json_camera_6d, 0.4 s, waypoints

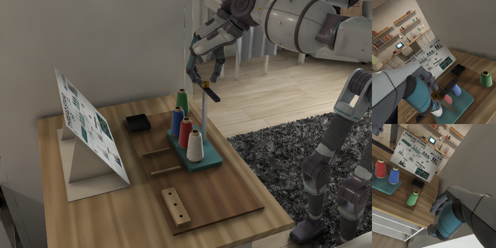R 85 -277 1541, 0 84 54, -98 12 -18, 31, tips 22 32 153, 33 84 155, 9 84 154. L 65 -150 1194, 0 83 55, 99 -6 9, 26, tips 21 -35 153, 34 -81 155, 9 -80 154. Camera 807, 0 -84 -54
{"right": {"position": [0.085, -0.277, 1.541], "rotation": [0.215, 0.527, -0.822, -0.977, 0.116, -0.181], "gripper": 0.031, "thumb": [0.022, 0.032, 0.153], "index": [0.033, 0.084, 0.155], "middle": [0.009, 0.084, 0.154]}, "left": {"position": [0.065, -0.150, 1.194], "rotation": [-0.106, -0.551, 0.828, 0.994, -0.058, 0.089], "gripper": 0.026, "thumb": [0.021, -0.035, 0.153], "index": [0.034, -0.081, 0.155], "middle": [0.009, -0.080, 0.154]}}

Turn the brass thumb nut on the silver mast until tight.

{"right": {"position": [0.084, -0.277, 1.542], "rotation": [0.230, 0.528, -0.817, -0.973, 0.123, -0.194], "gripper": 0.031, "thumb": [0.021, 0.033, 0.153], "index": [0.033, 0.084, 0.155], "middle": [0.009, 0.084, 0.154]}, "left": {"position": [0.065, -0.150, 1.194], "rotation": [-0.620, -0.429, 0.657, 0.784, -0.340, 0.519], "gripper": 0.026, "thumb": [0.021, -0.035, 0.153], "index": [0.034, -0.081, 0.155], "middle": [0.009, -0.080, 0.154]}}
